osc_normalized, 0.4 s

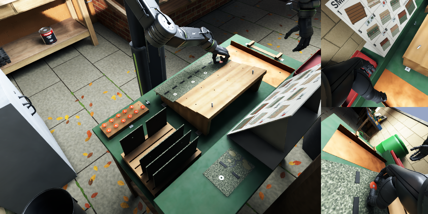R 380 117 892, 20 0 -98, 55 83 11, 8, tips 15 25 89, 15 54 90, 5 37 59, -8 34 52, -18 33 47. L 614 280 1037, -34 0 -94, -88 34 32, 60, tips 12 -3 105, 18 -75 105, 3 -76 105, -10 -76 102, -23 -76 91. Base. Camera 892 -677 1625, -53 38 -76, 65 75 -8

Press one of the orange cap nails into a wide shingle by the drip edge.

[-0.009, -0.004, 0.048, 0.000, 0.000, 0.000, 0.83, 0.000, -0.019, -0.002, -0.005, 0.028, -0.003, 0.000, 0.000, 0.000, 0.000, 0.000, 0.000, 0.000, 0.000, 0.000, 0.004, 0.001, -0.003, 0.000, 0.000, 0.000, -0.49, 0.000, 0.000, 0.000, 0.000, 0.000, 0.000, 0.000, 0.000, 0.000, 0.000, 0.000, 0.000, 0.000, 0.000, 0.000, 0.000, 0.000, 0.000]
